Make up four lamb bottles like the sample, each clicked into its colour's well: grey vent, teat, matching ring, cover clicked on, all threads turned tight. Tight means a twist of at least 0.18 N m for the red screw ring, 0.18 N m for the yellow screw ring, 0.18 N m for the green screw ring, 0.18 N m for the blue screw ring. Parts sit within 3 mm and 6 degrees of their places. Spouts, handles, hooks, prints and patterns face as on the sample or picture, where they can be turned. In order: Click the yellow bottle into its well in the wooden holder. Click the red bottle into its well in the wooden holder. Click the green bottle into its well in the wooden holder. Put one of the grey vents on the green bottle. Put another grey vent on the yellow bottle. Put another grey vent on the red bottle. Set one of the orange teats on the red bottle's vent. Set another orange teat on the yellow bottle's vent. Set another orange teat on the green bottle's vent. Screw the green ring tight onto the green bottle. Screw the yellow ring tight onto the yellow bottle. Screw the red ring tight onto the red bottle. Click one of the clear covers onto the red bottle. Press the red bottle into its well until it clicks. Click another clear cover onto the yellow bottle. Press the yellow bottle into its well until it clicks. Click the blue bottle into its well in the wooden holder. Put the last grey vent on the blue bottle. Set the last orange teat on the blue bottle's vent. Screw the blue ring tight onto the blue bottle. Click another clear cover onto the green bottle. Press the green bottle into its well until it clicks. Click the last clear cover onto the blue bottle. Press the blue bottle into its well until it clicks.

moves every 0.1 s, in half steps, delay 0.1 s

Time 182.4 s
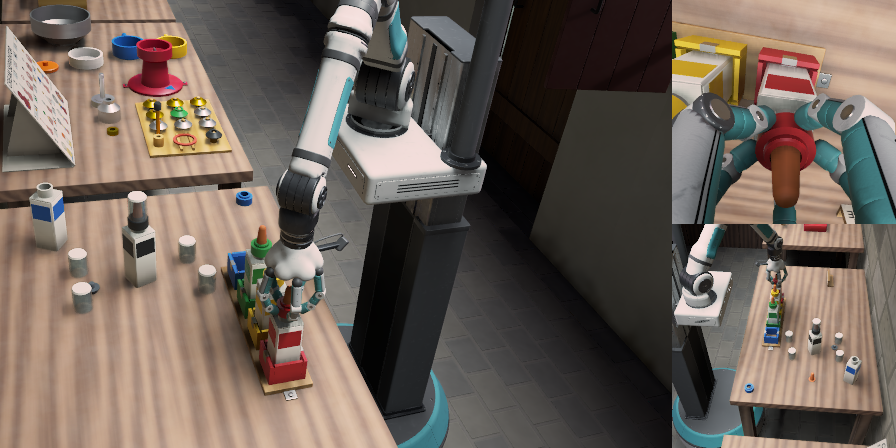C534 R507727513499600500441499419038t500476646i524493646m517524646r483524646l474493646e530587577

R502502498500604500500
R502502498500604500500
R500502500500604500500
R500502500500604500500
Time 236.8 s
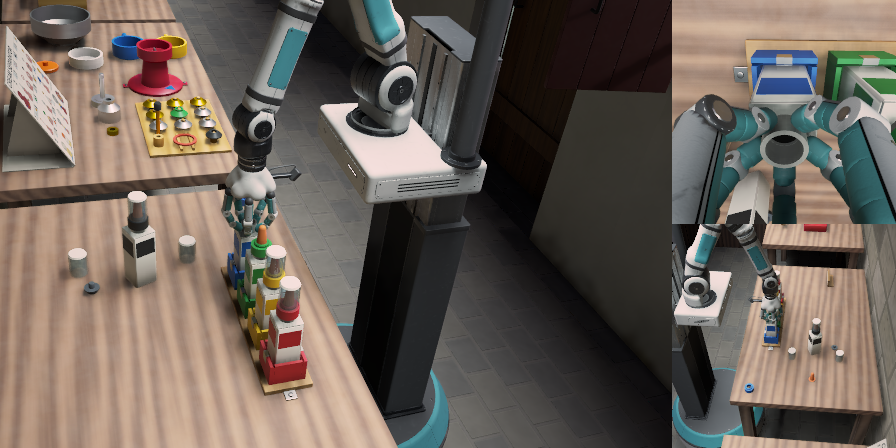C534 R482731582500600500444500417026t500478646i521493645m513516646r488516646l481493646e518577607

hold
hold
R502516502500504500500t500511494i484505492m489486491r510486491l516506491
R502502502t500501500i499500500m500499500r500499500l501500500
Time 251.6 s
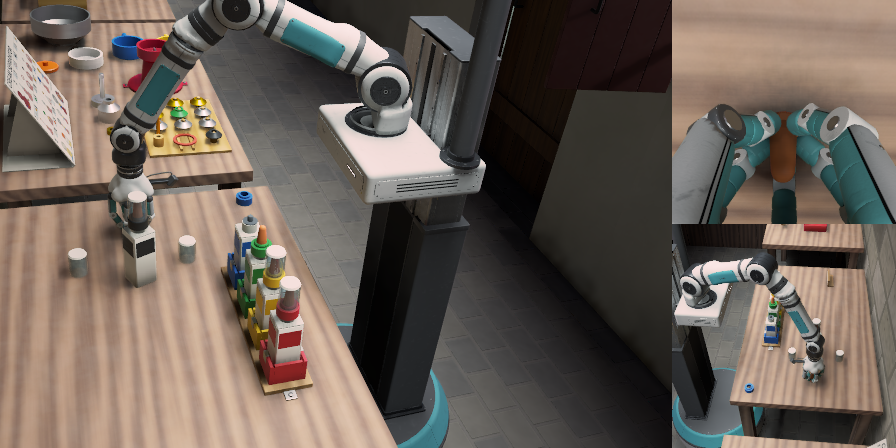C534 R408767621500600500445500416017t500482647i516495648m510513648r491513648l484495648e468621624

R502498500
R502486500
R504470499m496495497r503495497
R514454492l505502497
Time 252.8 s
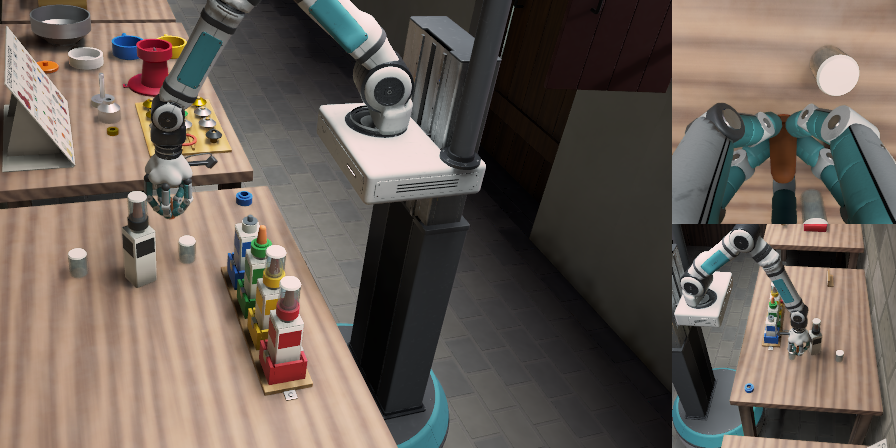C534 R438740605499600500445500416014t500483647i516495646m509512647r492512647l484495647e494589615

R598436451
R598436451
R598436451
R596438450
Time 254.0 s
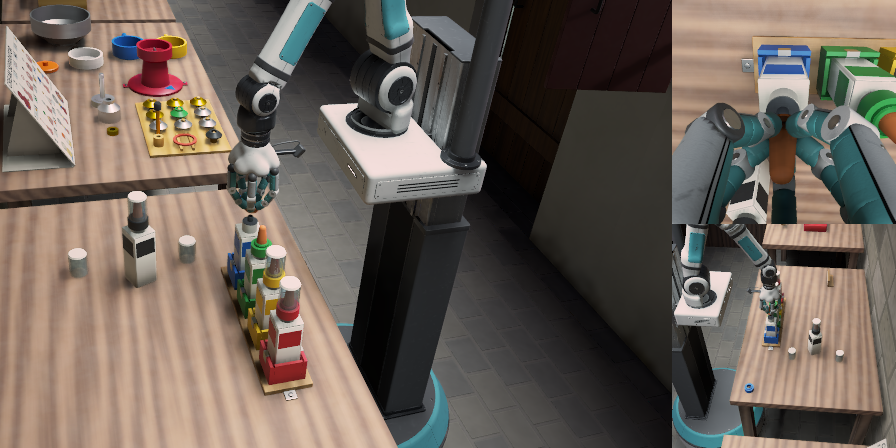C534 R482716581500600500445500416014t500483647i515495646m509512647r492512647l484495647e532571616

Rm497494497r502496498l506502497
hold
hold
R499498504
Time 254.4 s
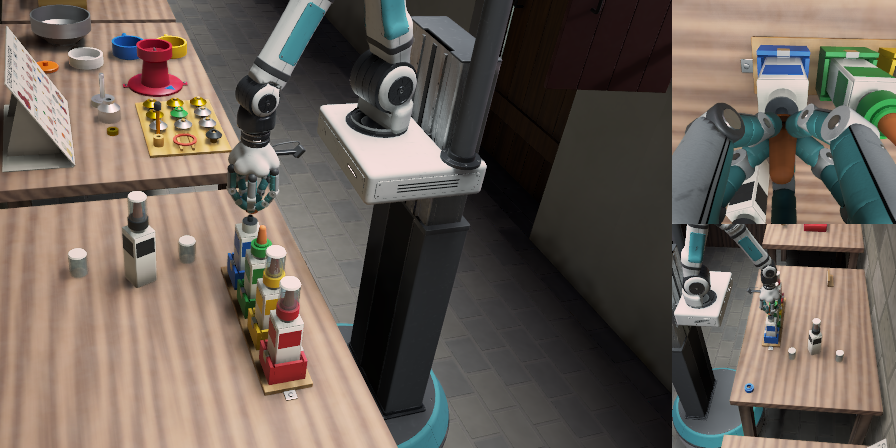C534 R482716581500600500445500416014t500483647i515495646m509512647r492511647l484495647e532571616

R497498504
hold
hold
hold
R501510504
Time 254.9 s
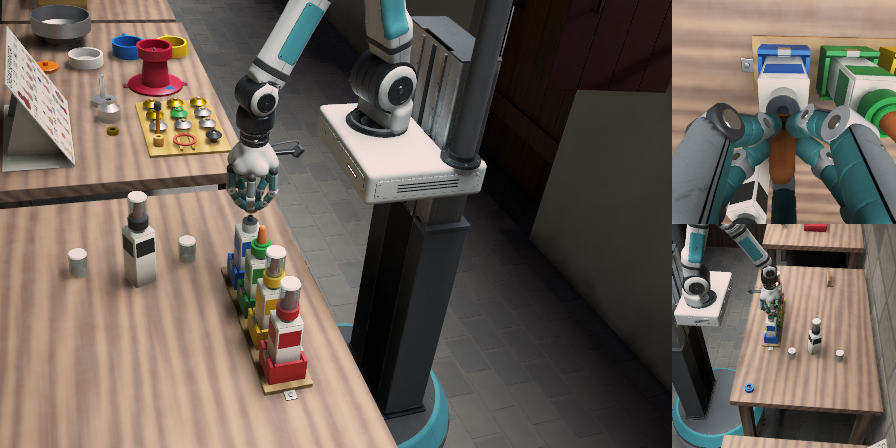C534 R482716582500600500445500416014t500483647i515495646m509512647r492511647l484495647e531572616

R501520504
R502522502
R502522502
R502520502
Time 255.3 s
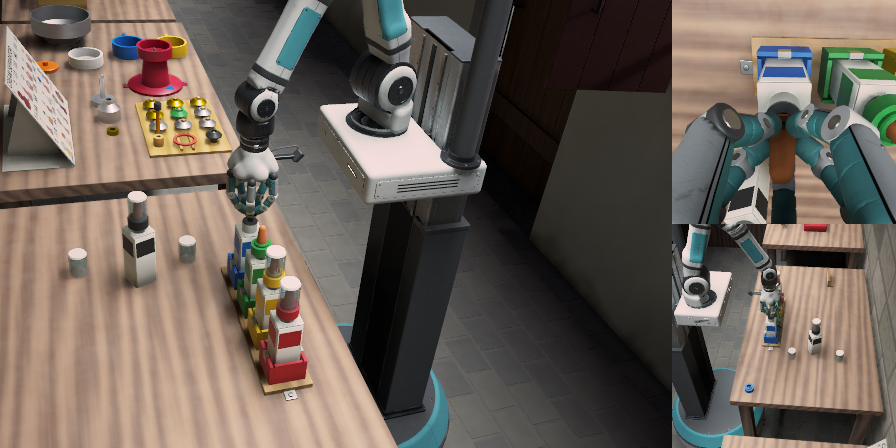C534 R482720582500600500445500416014t500483647i515495646m509512647r492511647l484495647e527573613

R501518504
hold
hold
R502500502
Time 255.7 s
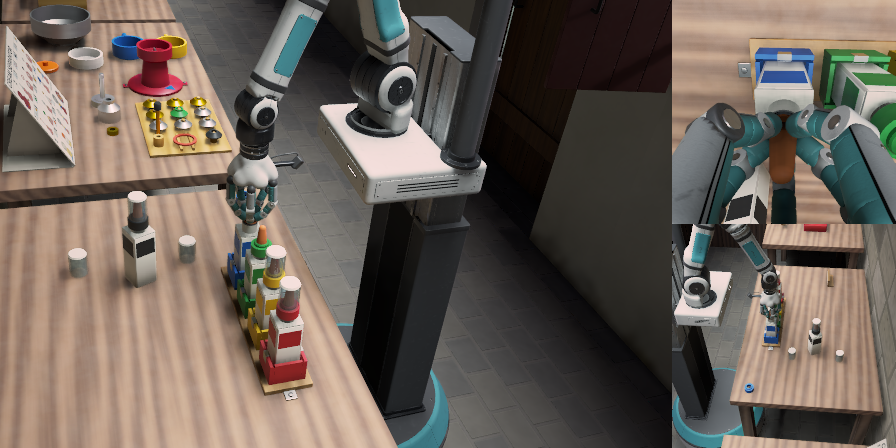C534 R482724582500600500445500416014t500483646i515495646m509512647r492511647l484495647e525574612

hold
Rt500502499i497502498m497496497r502498498l505501497
R502500502500502500500t500501500i499501500m499499499r501499500l502500499
R501500504500504500500t500499500i501500500m500501500r499500500l499500500
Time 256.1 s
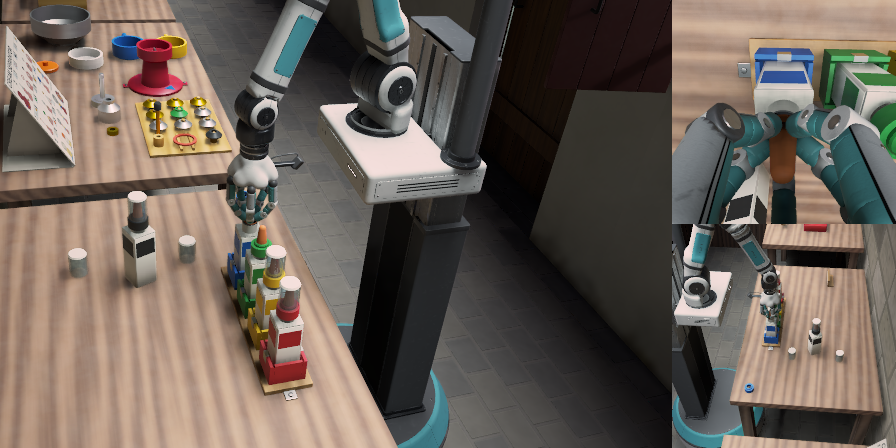C534 R482724582500600500445500417014t500483647i516495646m509512647r492511647l484495647e525574612

Rm501500500r499500500
Rt500499500m501500500r499501500
Rt500499500i501499500m501501500l499499500
R501502504t500497500i503499500m502503500r498503500l497499500
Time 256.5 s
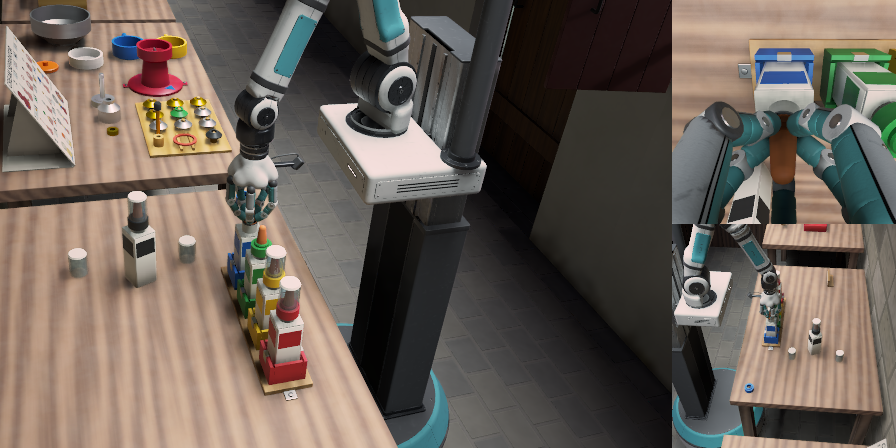C534 R482724582500600500444500417018t500482647i517495646m510514647r491513648l483495647e525574612

Rt500493500i506498500m505507499r495507499l492497499
R500498502t500490500i509497500m506509499r493509499l491497499
R500486502t500489500i511496500m507510500r493510500l490496500
R500472502500496500500t500489500i512496500m507509500r493510500l490496500
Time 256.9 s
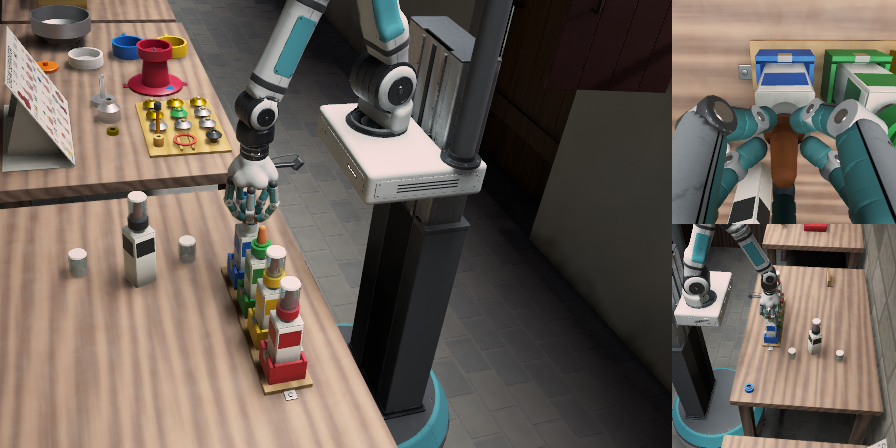C534 R482723582500600500444500417037t500472647i524492646m516521646r485521647l475492646e526573612

R501448504t500489500i512496500m507509500r493510500l489496500
R499428506500500500500t500490500i511496500m506509500r493510500l489497500
R491428519500506500500t500494500i507498500r495507500
R478442531500508500500
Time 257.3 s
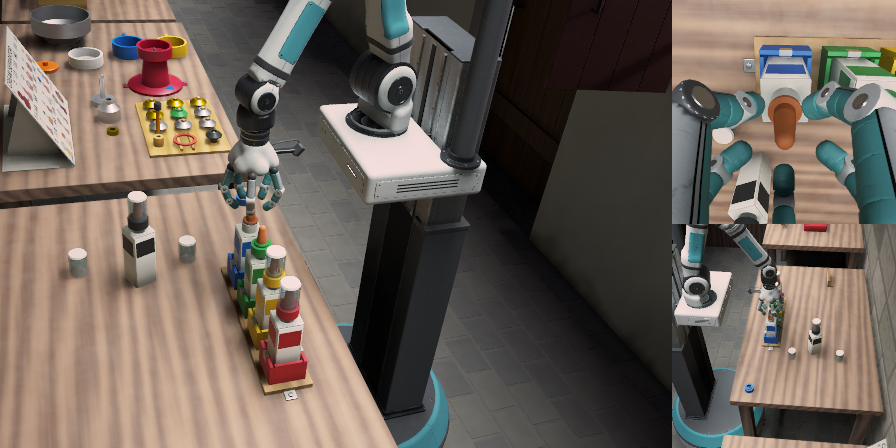C534 R482712583500600500444500417060t500461647i536488646m522530647r478530647l464488646e537570620

R465476547500514500500
R454510561500518500500
R449538578500522500500
R451554589500526500500
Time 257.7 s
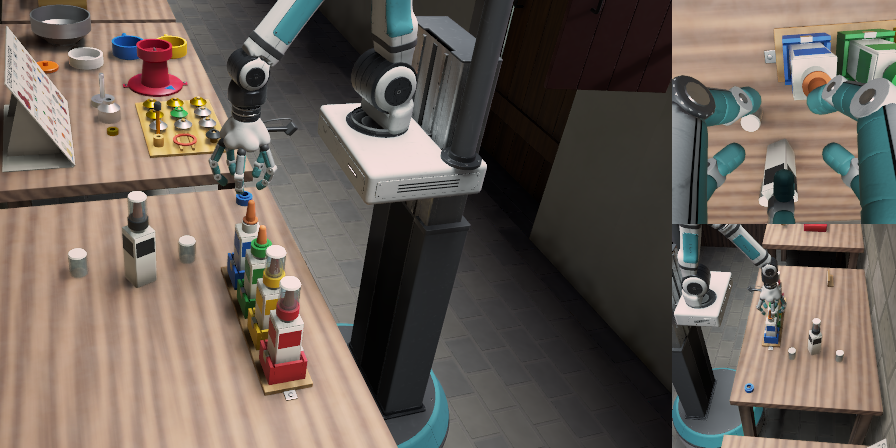C534 R472710596500600500433500426065t500460647i538488646m524533647r476533647l461488647e534571622

R464562597500528500500
R477564602502526500500
R491564604502526500500
R503564604502526502500
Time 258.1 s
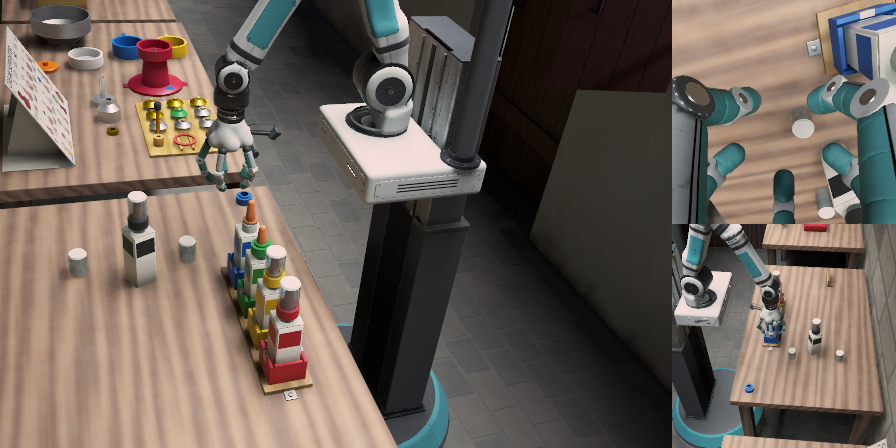C534 R466722615501600499421500439065t500460647i538488646m524533647r476533647l461488647e518574624

R511564606502526502500
R514564604502526500500
R514564604502526500500
R514564604502526502500
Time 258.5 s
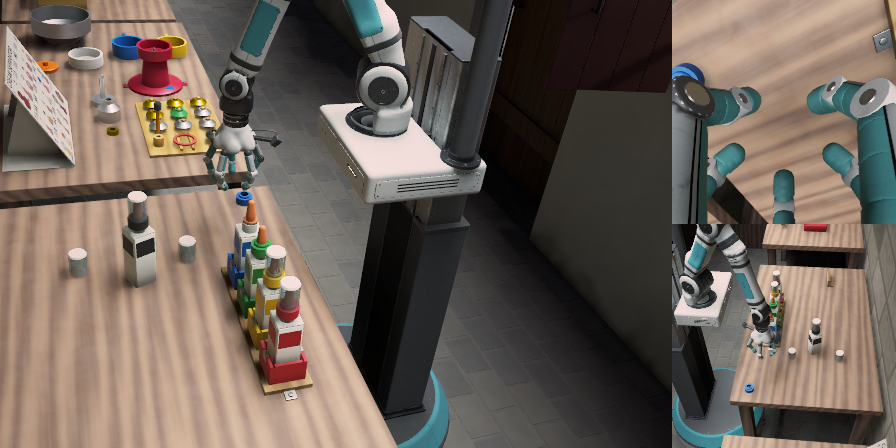C534 R468738640501600499409500458065t500460647i538488646m524533647r476533647l461488647e505581635

R516564603502526500500
R516562601502524500500
R513558586502522500500
R511554565502520500500
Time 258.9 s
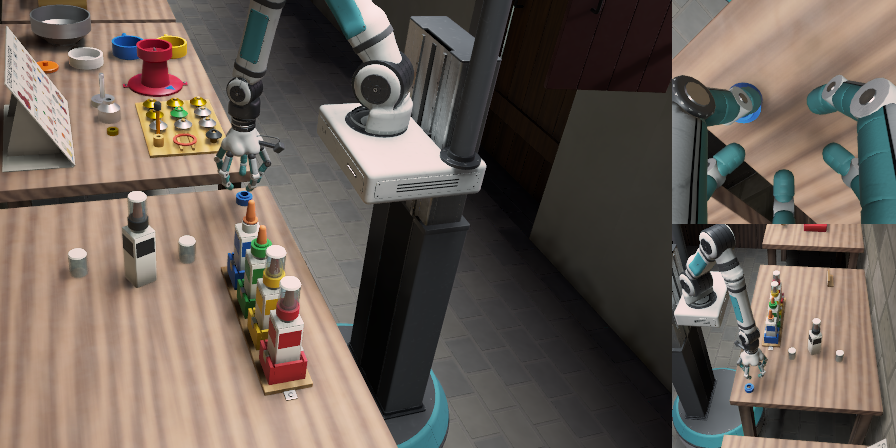C534 R471752661500600499403500475065t500460647i538488646m524533647r476533647l461488647e495591651

R508544536502514500500
R503530515502508500500
R501514504
hold
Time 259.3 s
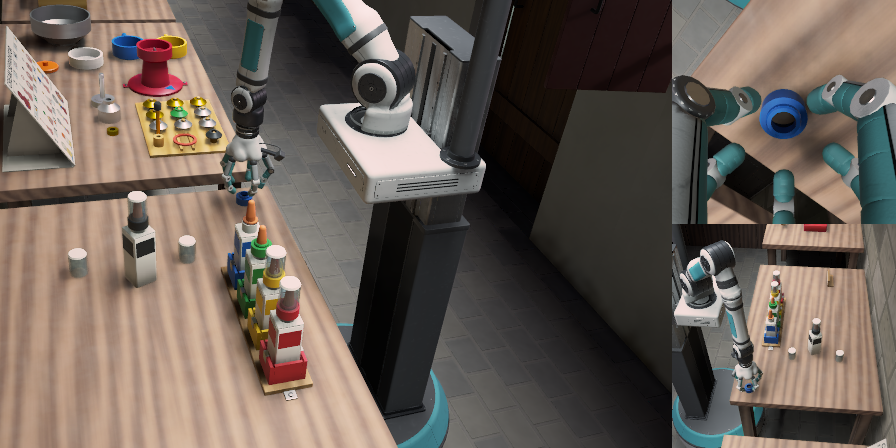C534 R472759666500600500402500482065t500460647i538488646m524533647r476533647l461488647e491597657

hold
hold
hold
R502498498
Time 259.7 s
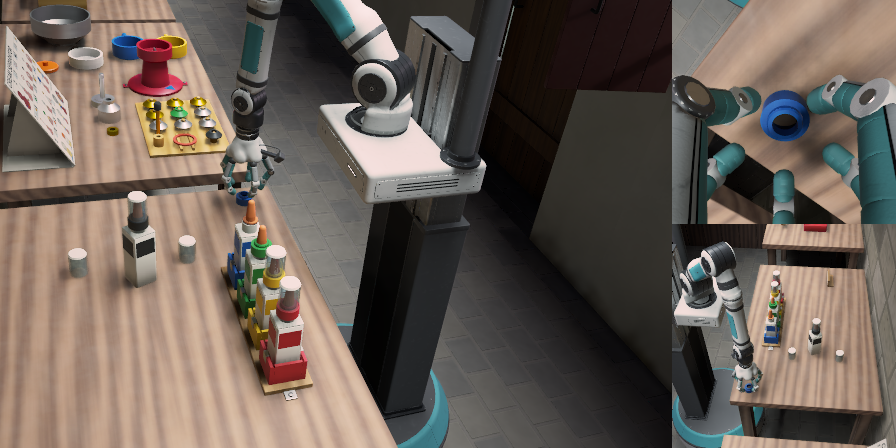C534 R472759666500600500402500482065t500460647i538488646m524533647r476533647l461488647e491597657

hold
hold
R502500498
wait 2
R502506500t500504500i497501500m498497500r502497500l503501500
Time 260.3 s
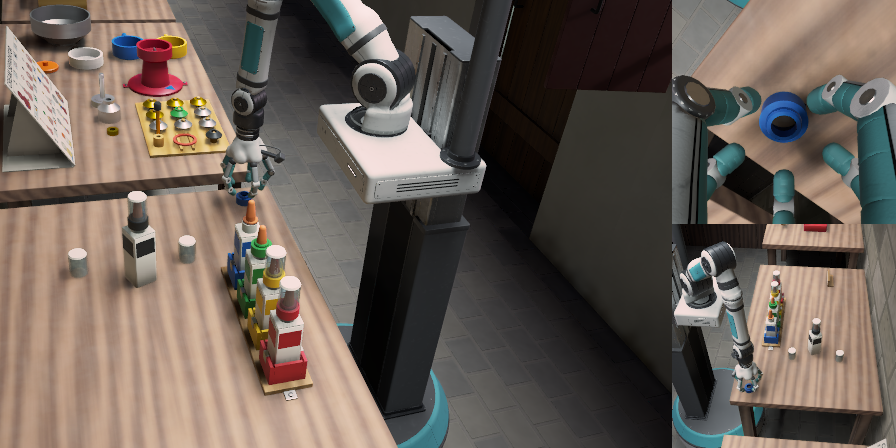C534 R472759666500600500402500482065t500460647i538488646m524533647r476533647l461488647e491597657

R500516500t500505500i496501500m497495500r503496500l505501500
R500528500t500505500i496501500r503496500
R500536500t500505500i496501500m497495500r503496500l505501500
R502532500t500505500i496501500m497496500r503496500l505501500
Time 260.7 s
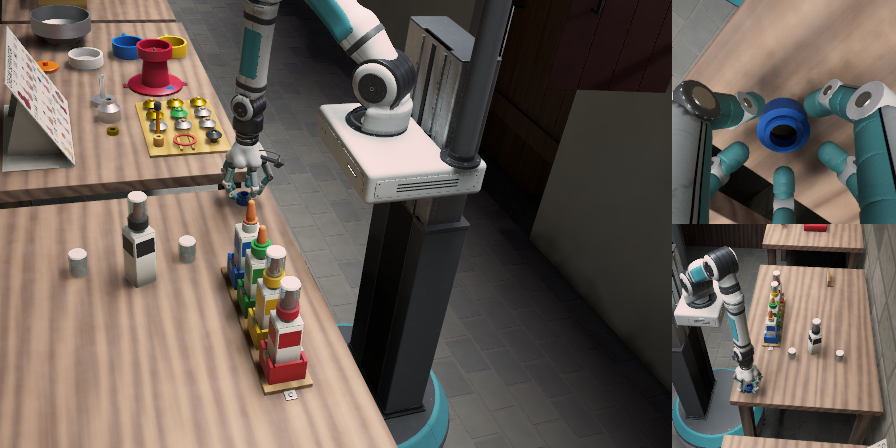C534 R472765666500600500402500482054t500465647i534489646m521528647r479529647l466489647e487602659

R502522500t500505500i496501500m497496500r503496500l505502500
Rt500505500i496501500m497496500r503496500l505502500
Rt500505500i496502500m497496500r503496500l505502500
Rt500505500i496502500m497496500r503496500l505502500
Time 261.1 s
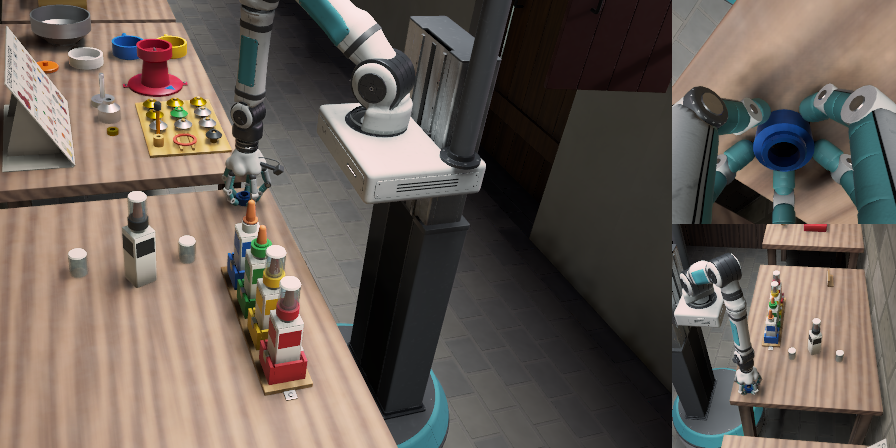C534 R472768666500600500402500482043t500471647i530490646m517524647r482524647l471491647e485605660

Rt500503500i496502500m497495500r503496500l505502500
Rt500500499i496501500m499499499r500500499l500500499
Rt500500499i496501500r500500499l500500499
Rt500506498i496501498m495494497r504494497l507502497
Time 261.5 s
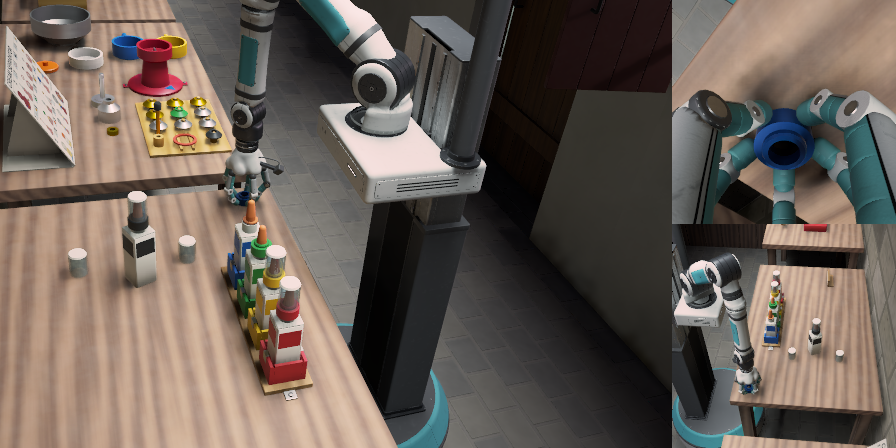C534 R472768666500600500402500482042t500472647i526491647m517523647r482524647l472491647e485604660

R500490500500494500500t500512496i489504495m490487494r510487494l515505494
R500478498500484500500t500517492i482506490m486481489r514481489l522507489
R499460492500468500500t500517492i480506490m485480488r514481489l522507489
R493448481500452500500
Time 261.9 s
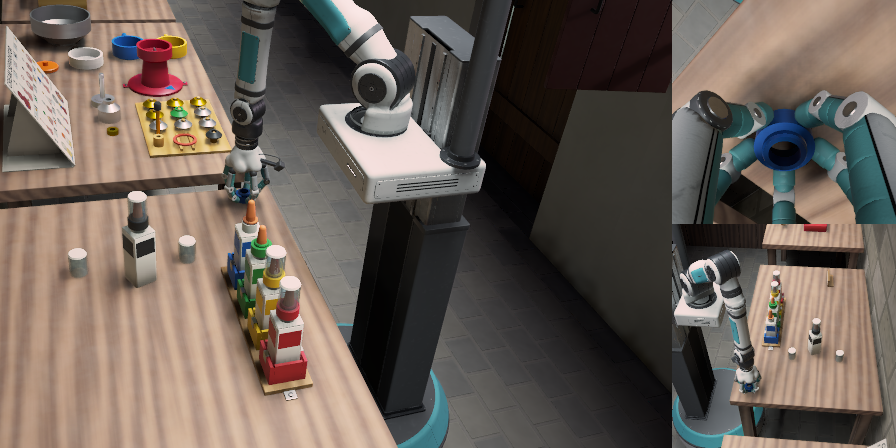C534 R471762665500600500406500465038t500474646i525492646m517522647r484522646l475492646e488600657

R482444456500438502500i481506490
R474444432500428500500m485481488
R472444420500422500500
R475442416500420500500
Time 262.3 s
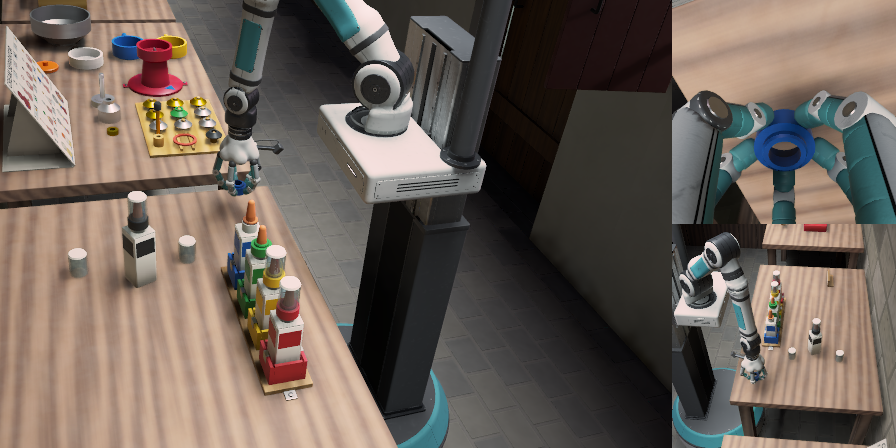C534 R466751652500600500433500425038t500474646i525492646m517522647r484522646l475492646e493590644

R483440416498420500500
R491440417498418500500
R503440417498418500500
R511438419498418500500
